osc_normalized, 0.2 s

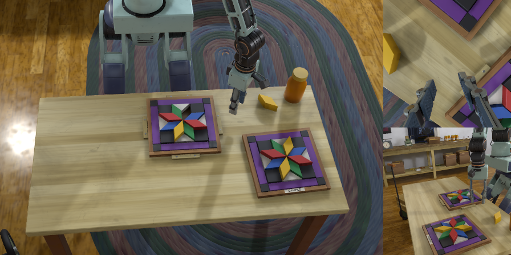R 370 290 74, 0 0 -100, 82 -57 0, 45. Base. Camera 1348 -12 1334, -57 9 -81, 10 99 4

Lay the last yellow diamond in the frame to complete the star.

[-0.088, 0.249, -0.002, 0.007, 0.004, 0.067, 0.35, 0.000, 0.000, 0.000]
